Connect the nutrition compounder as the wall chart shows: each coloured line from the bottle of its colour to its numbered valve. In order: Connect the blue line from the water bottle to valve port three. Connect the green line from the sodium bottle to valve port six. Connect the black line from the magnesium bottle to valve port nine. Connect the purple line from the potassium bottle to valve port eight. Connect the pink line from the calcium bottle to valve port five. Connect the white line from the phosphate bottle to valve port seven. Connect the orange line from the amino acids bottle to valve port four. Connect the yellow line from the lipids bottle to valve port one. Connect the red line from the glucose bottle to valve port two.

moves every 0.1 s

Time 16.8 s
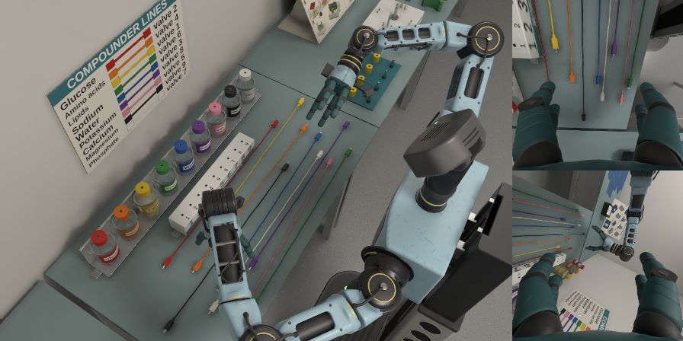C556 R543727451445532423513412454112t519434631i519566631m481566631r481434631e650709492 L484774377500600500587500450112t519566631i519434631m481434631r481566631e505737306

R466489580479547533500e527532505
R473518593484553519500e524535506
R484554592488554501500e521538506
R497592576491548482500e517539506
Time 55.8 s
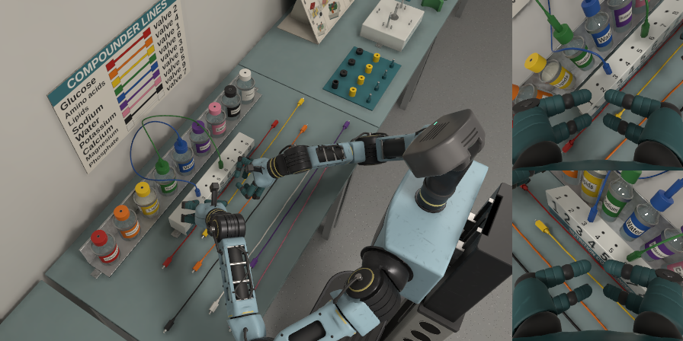C556 R491798441426566507479467592013t519485609i519515609m481515609r481485609e594795469 L464790414460568562592534521013t519515609i519485609m481485609r481515609e508769309

R518509503504486481500 L500515465482514495500
R520508505504486481500 L500515462481514495500
R521508507504486480500 L499514459481513495500
R522507509504487480500 L498513457481513495500
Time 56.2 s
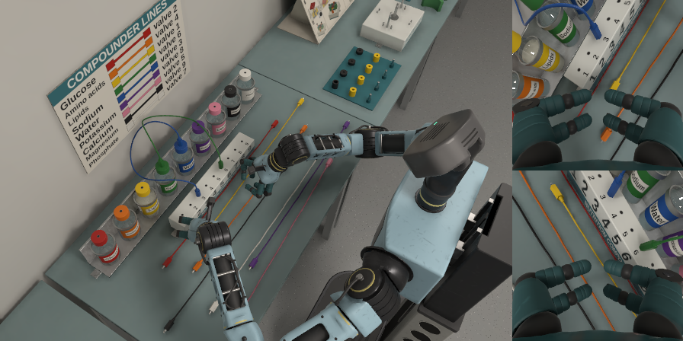C556 R498802443442582499457470585013t519485609i519515609m481515609r481485609e592791473 L464796400474582550595531498013t519515609i519485609m481485609r481515609e509764304

R523506511504487481500 L497513454481514495500
R525505513504487481500 L495512452481514495500
R526504515505486481500 L493511450481514495500
R526504517505486480500 L492510449481513495500
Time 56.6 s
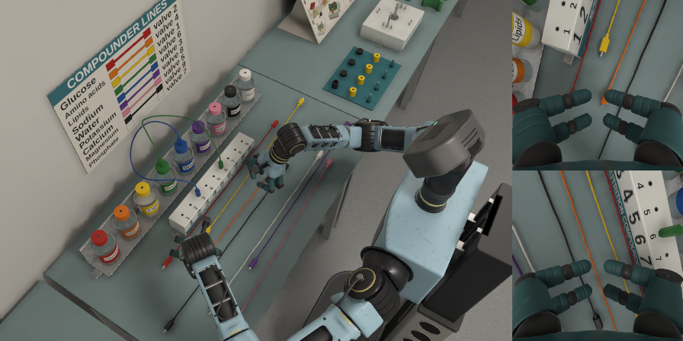C556 R506804447462592496437477575013t519485609i519515609m481515609r481485609e591787476 L462801382486593535594523475013t519515609i519485609m481485609r481515609e510761300

R527503518505486480500e496482514 L490510448481513496500
R527503520504487480500e497477518 L488510447481513496500
R527503522504487481500e499474521 L487511446481513496500
R526504523504488482500e500475519 L486511448482513496500
